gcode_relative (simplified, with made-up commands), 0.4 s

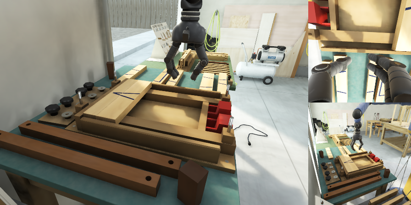R 669 -272 101, 1 1 -100, 97 25 1, 45, tips 0 -35 177, 15 32 178, -15 32 178. Base. Camera 416 315 310, 49 -74 -46, -83 -55 1

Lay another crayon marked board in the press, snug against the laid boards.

G91 G1 X-49.3 Y-103.5 Z-10.5 A0.0 B0.0 C0.0 S45.0
